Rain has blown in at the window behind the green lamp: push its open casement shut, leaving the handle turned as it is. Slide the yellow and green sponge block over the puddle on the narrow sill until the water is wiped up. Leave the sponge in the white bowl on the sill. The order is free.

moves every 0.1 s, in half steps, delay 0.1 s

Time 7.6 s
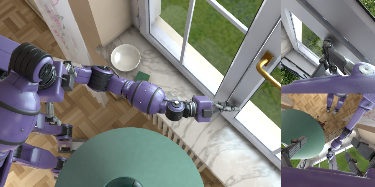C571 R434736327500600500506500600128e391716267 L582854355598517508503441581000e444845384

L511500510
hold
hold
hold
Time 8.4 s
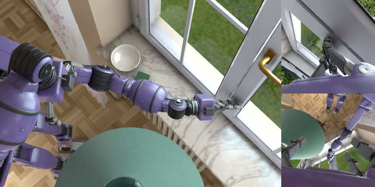C571 R434736327500600500506500600128e391716267 L583854356598517509503441581000e445844384

hold
hold
hold
hold
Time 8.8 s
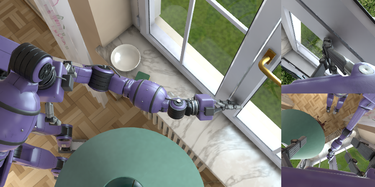C571 R434736327500600500506500600128e391716267 L583854356598517509503441581000e445844384

hold
hold
hold
hold
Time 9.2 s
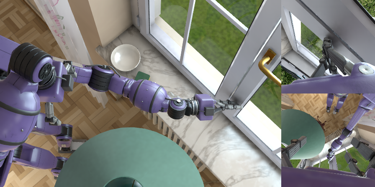C571 R434736327500600500506500600128e391716267 L583854356598517509503441581000e445844384

hold
hold
hold
hold
